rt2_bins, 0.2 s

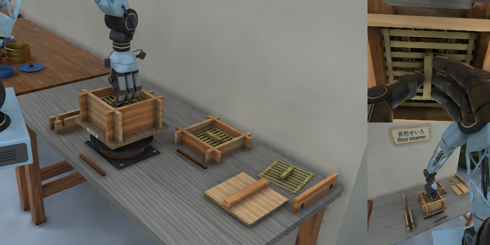R 528 195 219, 1 0 -100, 25 -97 0, 9, tips 0 -19 175, 30 13 178, 0 14 178, -30 14 178. Base. Camera 79 -1117 847, 42 78 -46, 89 -44 6

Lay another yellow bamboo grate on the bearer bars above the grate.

0 128 128 128 128 128 128 232 128 117 132 128 135 130 128 135 130 128 134 130 128 128 128
